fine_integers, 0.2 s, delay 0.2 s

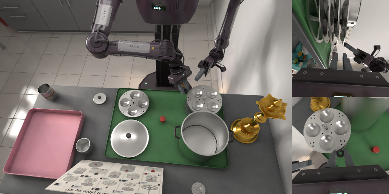R 380 118 134, 34 36 -87, 72 -69 0, 23. L 273 189 97, 83 -55 1, -1 0 100, 14. Base. Camera 896 27 996, -47 -11 -88, -10 99 -7
38001,11750,13423,-26258,-11176,-6999,2264,27283,18887,9749,14282,7619,7733,1416,0,0,0

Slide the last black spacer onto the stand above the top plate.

40680,19270,17399,-24281,-14074,-6513,1164,27556,9123,7859,14150,8059,8096,924,7,7,3
